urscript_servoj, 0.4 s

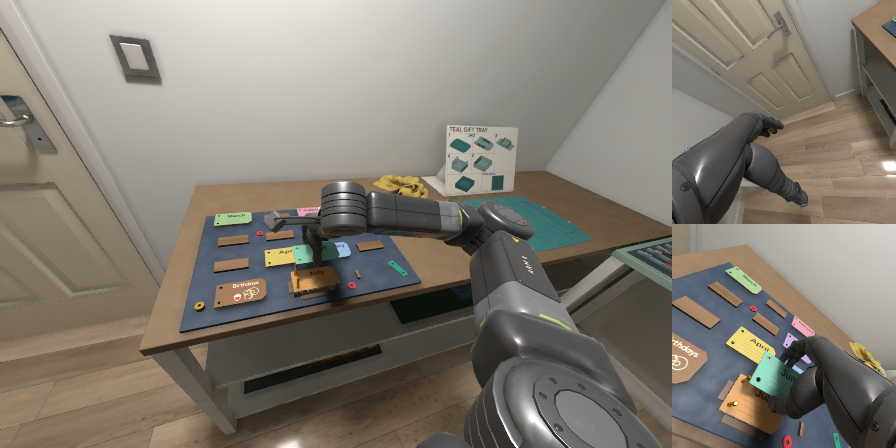R joints 90 65 -71 131 55 -96 81, 462 -272 88, 2 0 -100, 94 -35 2, 53, tips 15 13 124, 24 81 125, 6 81 125, -10 42 56, -22 41 51. L joints 134 85 -79 105 92 -98 20, 404 450 289, 0 0 -100, -100 0 0, 96, tips 15 12 123, 21 -106 124, 4 -106 125, -13 -107 122, -28 -104 102. Torso joints 176. Base. Head -38 30. Camera 151 -54 470, 59 -53 -61, -60 -79 11
servoj([1.5702, 1.1352, -1.2400, 2.2914, 0.9591, -1.6679, 1.4130]) # right
rq_move(114) # right
set_thumb([0.015, 0.013, 0.124]) # right
set_index([0.024, 0.081, 0.125]) # right
set_middle([0.006, 0.081, 0.125]) # right
set_ring([-0.010, 0.042, 0.056]) # right
set_little([-0.022, 0.041, 0.051]) # right
servoj([2.3423, 1.4868, -1.3762, 1.8337, 1.6072, -1.7153, 0.3509]) # left
rq_move(0) # left
set_thumb([0.015, 0.012, 0.123]) # left
set_index([0.021, -0.106, 0.124]) # left
set_middle([0.004, -0.106, 0.125]) # left
set_ring([-0.013, -0.107, 0.122]) # left
set_little([-0.028, -0.104, 0.102]) # left
set_torso([0.176])
set_base([0.000, 0.000, 0.0000])
set_head([-0.6577, 0.5274])

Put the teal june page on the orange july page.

servoj([1.5440, 1.1908, -1.2276, 2.4107, 0.9730, -1.6942, 1.4737]) # right
rq_move(153) # right
set_thumb([0.015, 0.031, 0.122]) # right
set_index([0.023, 0.072, 0.125]) # right
set_middle([0.006, 0.072, 0.123]) # right
set_little([-0.021, 0.041, 0.051]) # right
